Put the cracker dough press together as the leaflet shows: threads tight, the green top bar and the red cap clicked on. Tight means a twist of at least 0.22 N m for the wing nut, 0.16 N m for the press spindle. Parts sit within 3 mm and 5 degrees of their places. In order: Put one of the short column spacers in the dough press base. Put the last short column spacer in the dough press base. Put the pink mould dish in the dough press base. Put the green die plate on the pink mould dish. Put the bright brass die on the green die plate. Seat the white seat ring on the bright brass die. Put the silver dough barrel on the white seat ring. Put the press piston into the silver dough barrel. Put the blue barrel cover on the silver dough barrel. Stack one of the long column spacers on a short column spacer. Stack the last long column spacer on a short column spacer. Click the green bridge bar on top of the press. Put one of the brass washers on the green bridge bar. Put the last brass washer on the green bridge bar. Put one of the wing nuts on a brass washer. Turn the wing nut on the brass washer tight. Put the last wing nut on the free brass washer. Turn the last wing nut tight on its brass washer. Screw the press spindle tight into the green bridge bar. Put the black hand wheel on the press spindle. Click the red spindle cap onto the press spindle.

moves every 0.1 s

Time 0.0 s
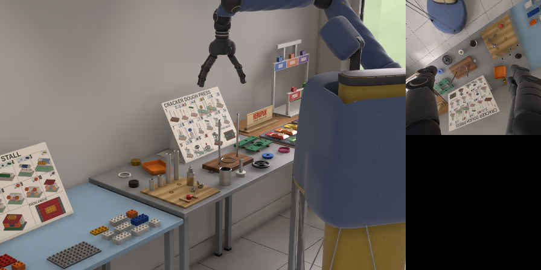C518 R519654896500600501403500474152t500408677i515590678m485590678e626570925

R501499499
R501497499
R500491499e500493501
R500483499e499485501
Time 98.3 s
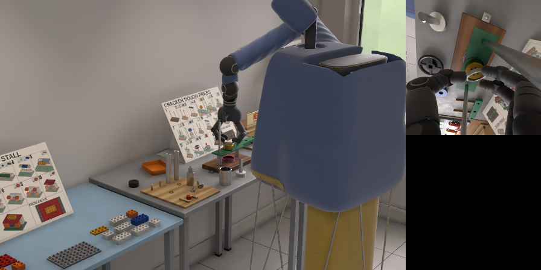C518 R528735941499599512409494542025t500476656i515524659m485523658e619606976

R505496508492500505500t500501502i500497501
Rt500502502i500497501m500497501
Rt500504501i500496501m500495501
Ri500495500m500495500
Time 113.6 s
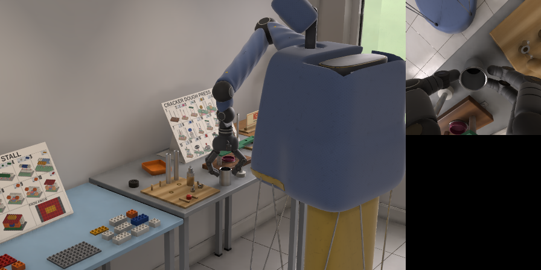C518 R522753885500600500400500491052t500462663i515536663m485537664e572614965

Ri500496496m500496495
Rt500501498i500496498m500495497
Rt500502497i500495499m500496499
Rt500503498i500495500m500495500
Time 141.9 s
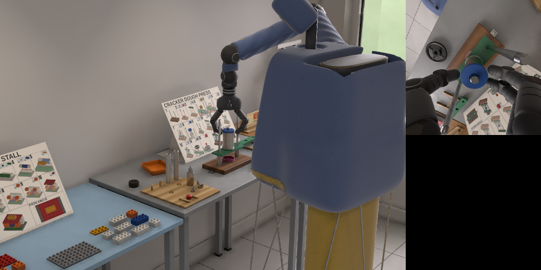C518 R528724941500600501400500509055t500461665i515538666m485538666e623600975

R500496499i500501500
R500487499
R499479498500501500500t500503497i500496494m500495494
R494477494500503500500t500512494i500488494m500488494
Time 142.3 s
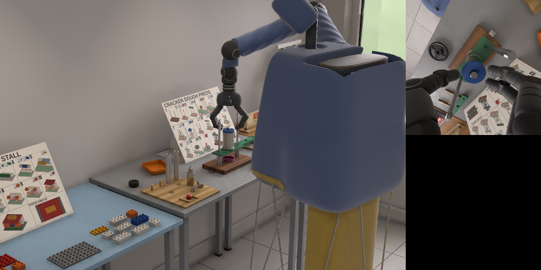C518 R527719941499600501401499510050t500462663i515535663m485535663e624598975

R488479490500506500500
R479484482500510500500i500490499m500491499e478491495
R473490473500511499500e467492494
R473494465500507499500t500501500i500497500m500497500e461496493
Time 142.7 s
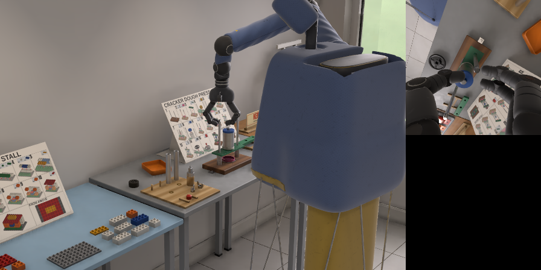C518 R519713934500600501403499522030t500472659i515525661m485525660e614593972

R475496460500503500500t500503500e463498493
R475497457500500501500e461499491
R473499454500497500500e456500489
R466500455500495500500e450501485
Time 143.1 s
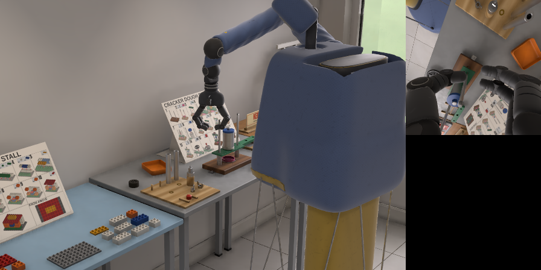C518 R506713913500600501402500522026t500475659i515524661m485524660e595591967

R458502457500494500500e446503482
R453504462500495500500e446505480
R450507466499496501500e449508479
R450509467499496501500e450510477
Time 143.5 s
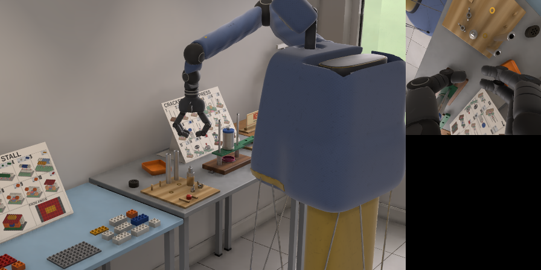C518 R485715897500600501401500515026t500475659i515524661m485524660e570593958

R453512466500495501500e451512475
R456514467500496501500e455514475
R460514471500497501500e461515477
R471511479e472512483
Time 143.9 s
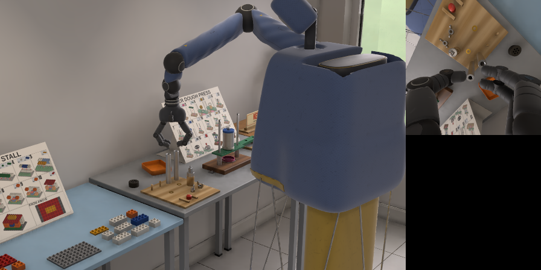C518 R466722883501600500400501509026t500475659i515524661m485524660e548598945

R481506486
R491501493
hold
hold
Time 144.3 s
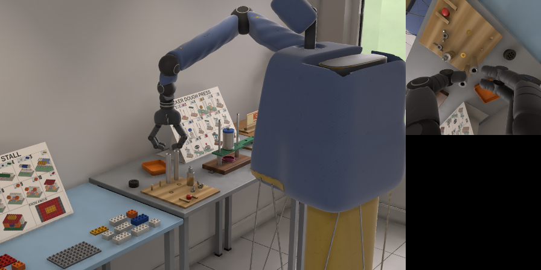C518 R463723881500600500400500509026t500475659i515524661m485524660e543599942

hold
R500501499
R500508499
R500517500
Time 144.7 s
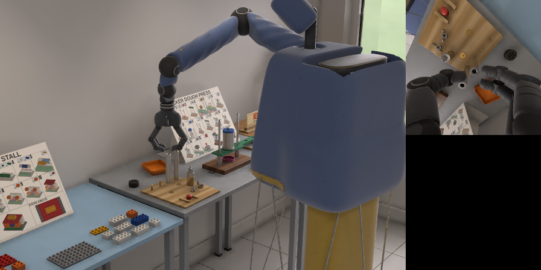C518 R463726881500600500400500509026t500475659i515524661m485524660e543600942

R500522501
R500523500
R501520499500499500500e497512501
R500515498
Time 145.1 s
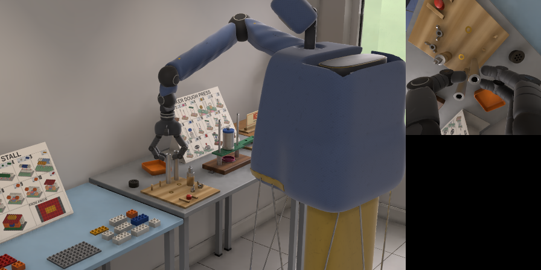C518 R463735882500600500400500509026t500475659i515524661m485524660e542607943

R500507498
hold
hold
Rt500503500i500495500m500495500
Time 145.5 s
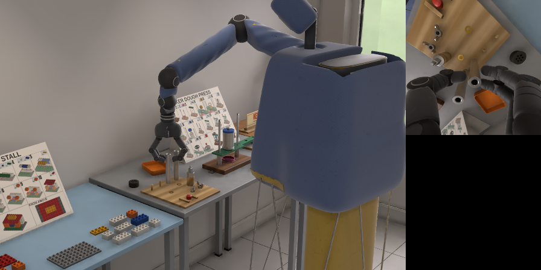C518 R463737881500600500400500509026t500475659i515524661m485524660e541608943

Rt500504500
Ri500494500m500495500
Rt500503500i500494500m500495500
Rt500503500i500494500m500495500
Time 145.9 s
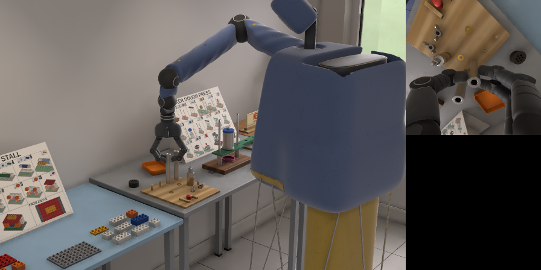C518 R463737881500600500400500509015t500479659i515517661m485517660e541608943

Rt500503500i500494500m500495500
Rt500499500i500499500m500495500
Ri500500499m500498500
Rt500503498i500496498m500498499
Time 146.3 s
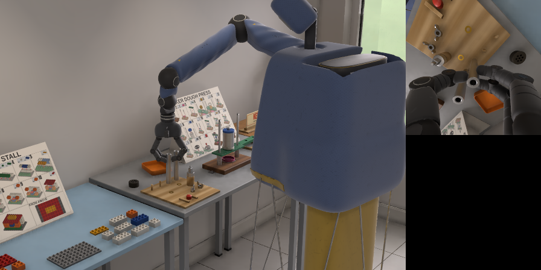C518 R463737881500600500400500509013t500479659i515515661m485514661e541608943

Rt500507496i500494497m500497497
hold
R500499499t500507497i500494497m500495497
hold
hold
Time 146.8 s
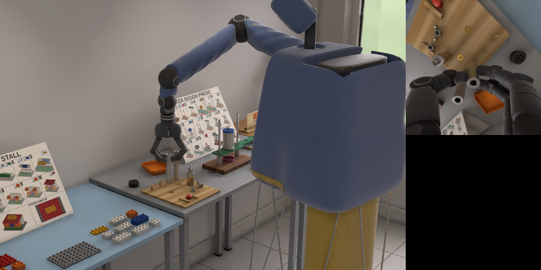C518 R463737881500600500400500509011t500481658i515514660m485514660e541608943

hold
hold
R500489499
R501478498
R505469497
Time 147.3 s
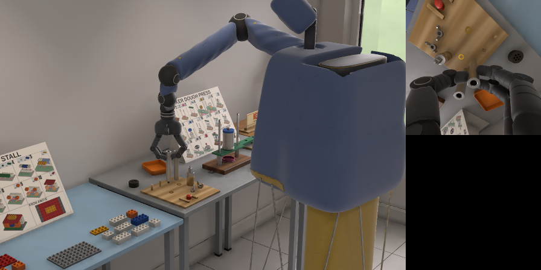C518 R463734881500600500400500509011t500481658i515514661m485514660e542606943

R512464496i500493497e512478503
R526465497m500494497e521476509
R538469501t500507497i500492496m500493496e530479516
R540472516e539482522
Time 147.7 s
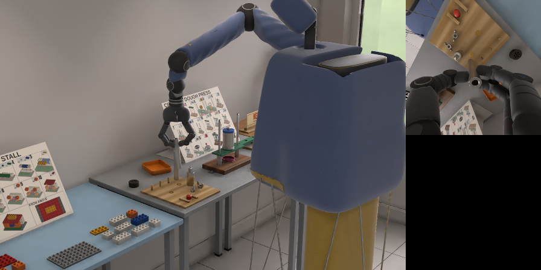C518 R474718881499600501400499509010t500481658i515514661m485514660e552595947

R537473531e546483525
R532473541e549484524
R528474545e550486522
R525474547e549487519
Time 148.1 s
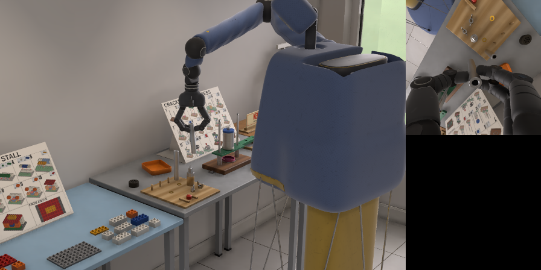C518 R489707898499600500400499508010t500482658i515514661m485514660e573588958

R525474548500500499500e549488517
R524474548e549489515
R524474547e546490511
R526473547e547490509
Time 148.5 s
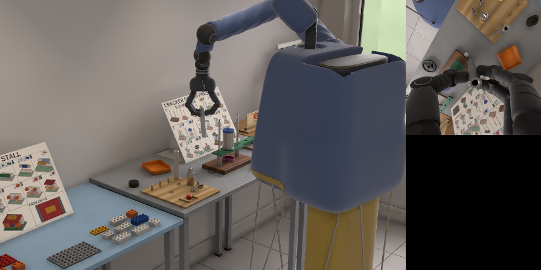C518 R500696920499600500400499508010t500482658i515514661m485514660e596582964

R528473545e547489507
R532474542e547491506
R536474539e549494505
R540476536e551496504
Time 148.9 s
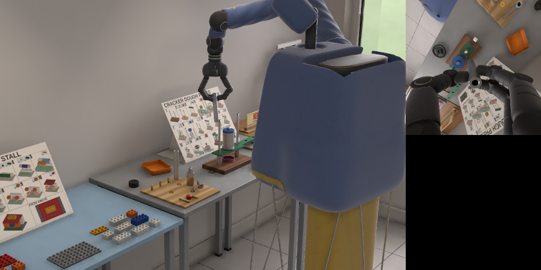C518 R514684940499600500400499508010t500482658i515514661m485514660e618578967

R543478533e551494501
R543481529e548481492
R540486525500501499500e543472485
R531490518e532481488
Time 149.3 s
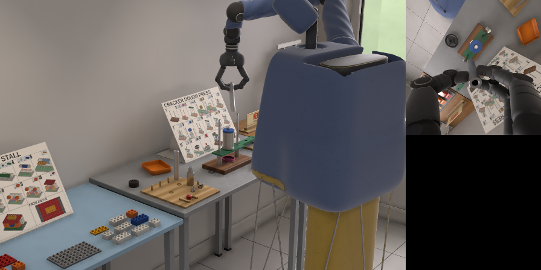C518 R533677954499600500400499509010t500482658i515514661m485514660e640570964

R521494511e522496496
R510498506
R503499501
hold
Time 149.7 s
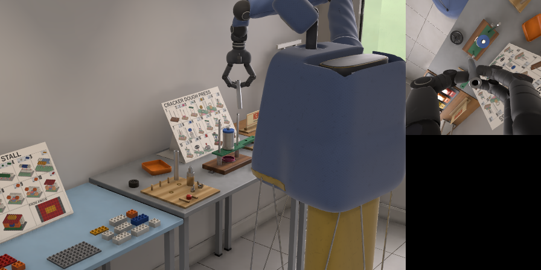C518 R539676957500600500400500509010t500482658i515514661m485514660e646569962

hold
hold
hold
R500499498500500501500
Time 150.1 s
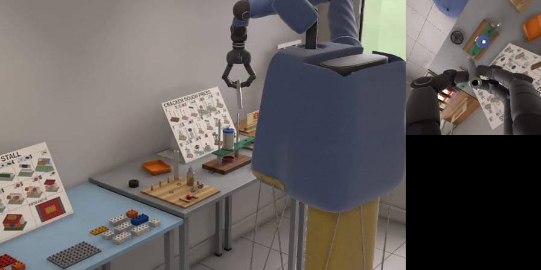C518 R539676957500600500400500509010t500482658i515514661m485514660e646569962

R499501496500500502500
R500501494500500503500
R500501493500500504500
R500501493500500504500t500506498i500491495m500492495
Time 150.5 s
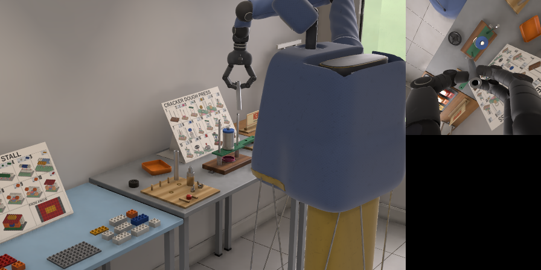C518 R539677956496600500401496509010t500482658i515514661m485514660e649571963

R500502494500500503500
R500502495500500503500
R499502496
R500502496500500502500
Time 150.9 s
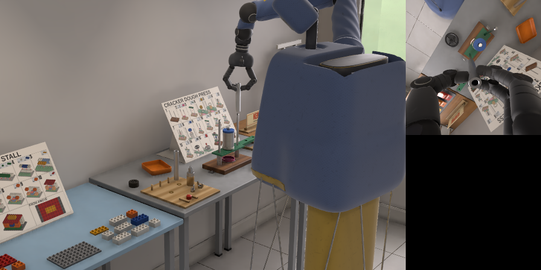C518 R538679954492600500401492509010t500481658i515514661m485514660e652574964

R500503497
R500503498
R500502498
R500502498
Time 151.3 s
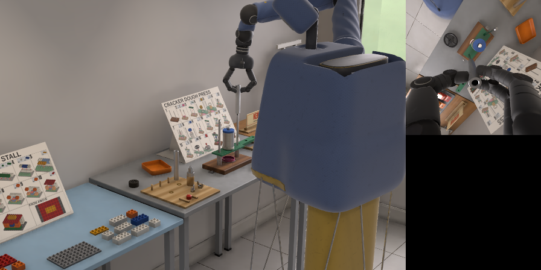C518 R538681954490600500401490509010t500481658i515514661m485514660e653575965

R500503498
R500503499
hold
hold
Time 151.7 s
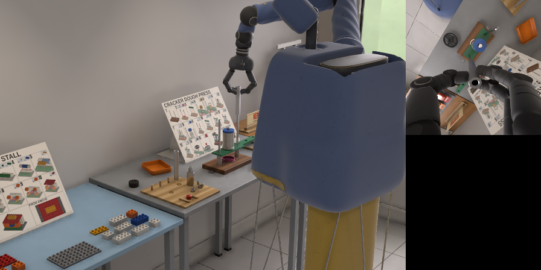C518 R538682954490600500401490509010t500481658i515514661m485514660e653576965

R500498498
hold
R500499498
R500507498e500504502
R500518498e498508504
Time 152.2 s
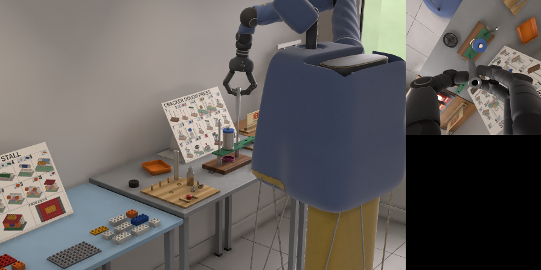C518 R538685954490600500401491509010t500481658i515514661m485514660e653576965

R500531499e495516508
R500541499e494522511
R501546498e492525511
R501546498e493527511
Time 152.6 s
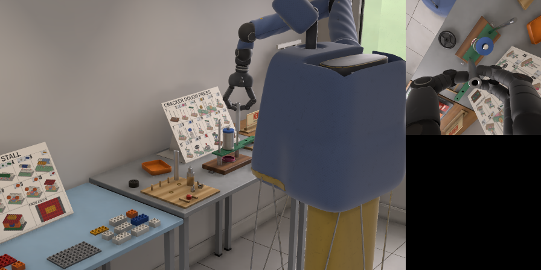C518 R538701954491600499401491509010t500481658i515514661m485514660e649584969

R501541498e493524509
R501535498
R501525498501499500500
R501514498
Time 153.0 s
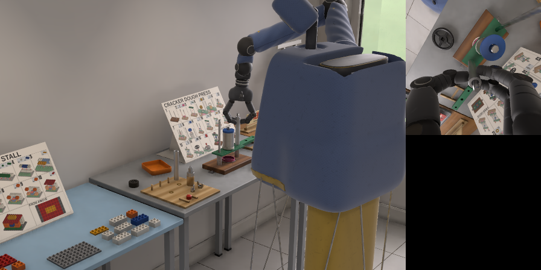C518 R538718954491600500401491508010t500481658i515514661m485514660e645592973

R500505498
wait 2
Rt500504499i500495497m500495497
Rt500501500i500499500m500499500
Rt500499500i500501500m500501500
Rt500497500i500503500m500503500
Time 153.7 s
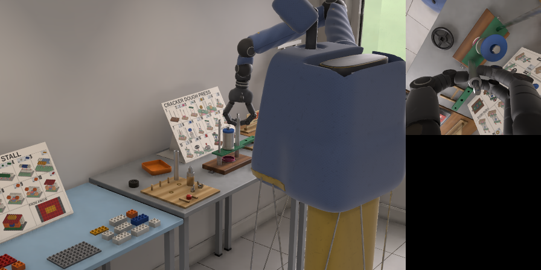C518 R539719954491600500401491508012t500480658i515515661m485515660e645593973

Rt500496500i500504500m500504500
R500497499t500495500i500507499m500506499
R500488499t500498500m500505500
R500478498
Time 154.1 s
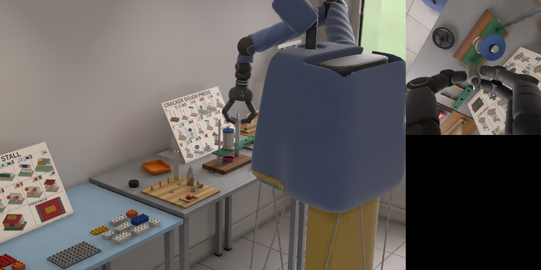C518 R539718954491600500401491508022t500476658i515521660m485520660e645592973

R499470498t500501500i500501500e507486495
R498467497t500499500i500502500m500503500e505482493
R495470493
R490476485500500499500
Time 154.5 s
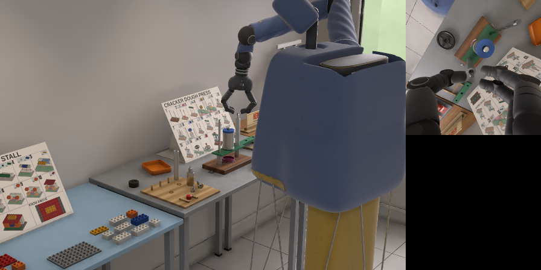C518 R537703952491600500401491509025t500476658i515523660m485523660e647585970

R480482473500501498500
R471488461500501498500e458486496
R464493455500501498500e448486495
R461496454500501498500e445491495
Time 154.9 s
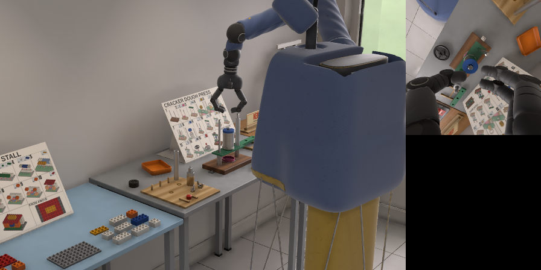C518 R524699935494600501401494510026t500475658i515524660m485524660e629578968

R461502456e443496493
R461507459499500499500e444500492
R460512462499500499500e442505491
R458516463500500499500e441510490
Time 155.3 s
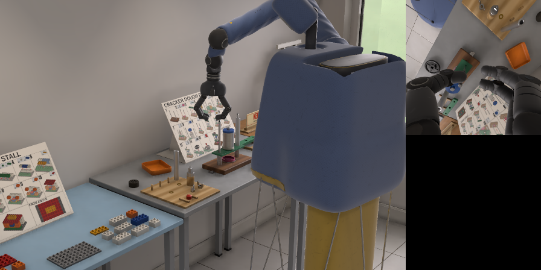C518 R506704917497600500401497511026t500475658i515524660m485524660e602576963

R457520465500500499500e440514488
R456522466e442516486
R456523467500499500500e444518484
R457524468e446520482
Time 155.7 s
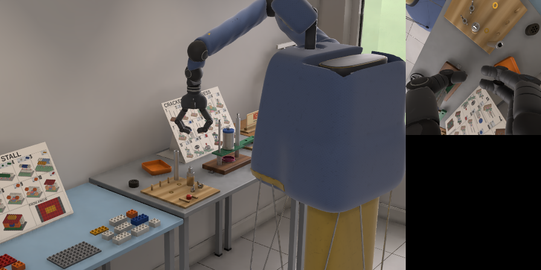C518 R487714903499600500400499510026t500475658i515524660m485524660e575582956

R459522469500499500500e450519481
R463519472500499500500e456518481
R472515478500500500500
R482509485
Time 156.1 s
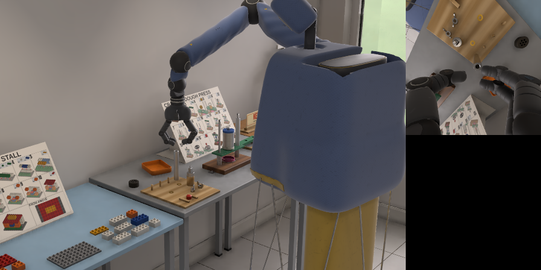C518 R473722893501600500400501509026t500475658i515524660m485524660e555589947

R492504493
R498500498
hold
hold
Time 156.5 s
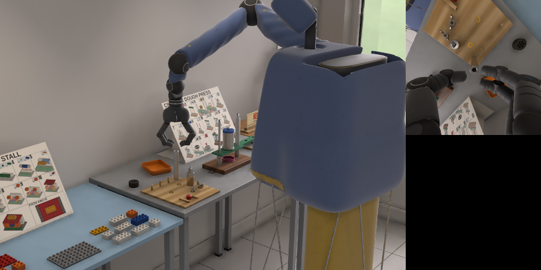C518 R471723891500600500400500509026t500475658i515524660m485524660e553591946

R500508499
R500517498
R500522498e492515500
R500523499
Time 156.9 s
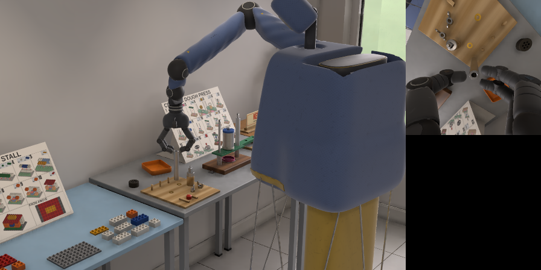C518 R471731891500600500400500509026t500475658i515524660m485524660e551595946

R500519499
R501514498501499500500
R501507498
hold
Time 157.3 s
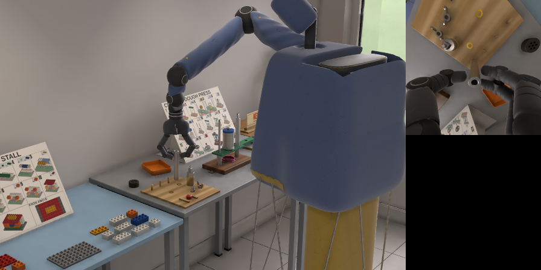C518 R471737891500600500400500509026t500475658i515524660m485524660e549599946

R500499499
Rt500505500i500496500m500496500
Rt500506500i500495500m500495500
Ri500495500
Rt500503500i500495500m500495500
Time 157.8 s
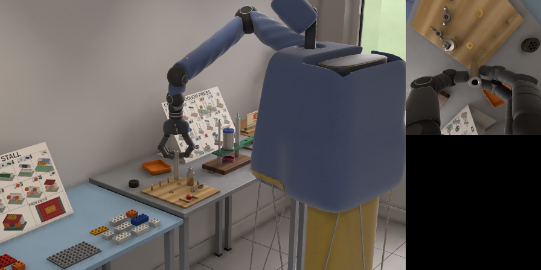C518 R471737891500600500400500509016t500481658i515519660m485519660e549599946

Rt500502500i500495500m500495500
Rt500502500i500495500m500495500
Rt500498500i500500499m500495500
Rt500500499i500498499m500499500
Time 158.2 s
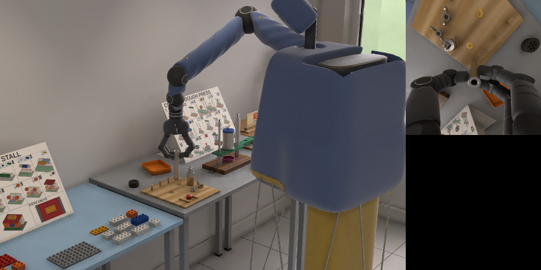C518 R471737891500600500400500509012t500481659i515516661m485515660e549599946

R500500499t500504497i500496497m500498498
Rt500507497i500495498m500498498
Rm500497498
hold
Ri500495498m500496498
hold
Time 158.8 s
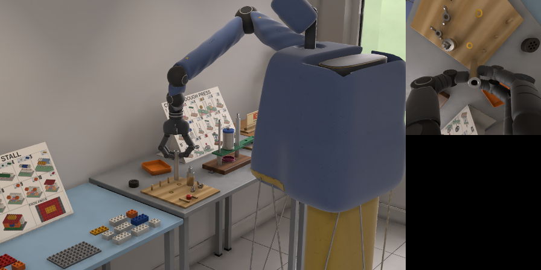C518 R471737891500600500400500509011t500482658i515516660m485515660e549599947

hold
hold
R500489499
R500479499e505487499
R502469501e509480499
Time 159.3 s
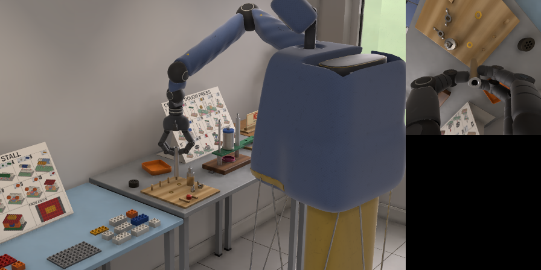C518 R471731891500600500400500509011t500482658i515516660m485515660e550596946

R506463503i500494498e515478502
R514459512t500506497i500493497m500495497e526475508
R524458521m500494497e536474513
R529458526t500507497i500493496e542474515
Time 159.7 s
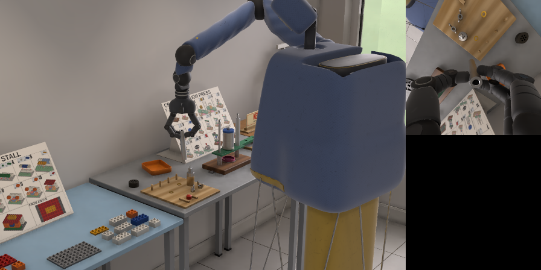C518 R479713898499600501400499509010t500483658i515516660m485515660e562585950

R530459527i500492496m500493497e545475514
R530459527e546476512
R530459527e546477510
R531459527e547479509
